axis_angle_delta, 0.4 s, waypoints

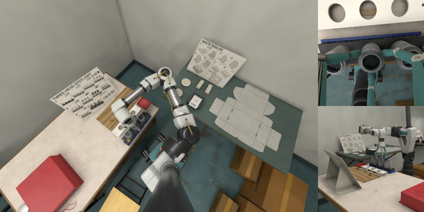R 388 -15 100, 0 0 -100, -42 -91 0, 49, tips 0 -31 199, 27 16 199, -27 16 199. Base. Camera 132 -44 987, 25 -25 -93, -70 -71 0

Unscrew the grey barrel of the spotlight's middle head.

position: 0.1 -0.1 0.1; rotation: 0.00 0.00 1.00 63.4; gripper: 3.4; thumb: 0.0 2.2 -0.6; index: -2.5 -1.7 -0.9; middle: 2.6 -1.5 -0.9
base: 0.0 0.0 0.0
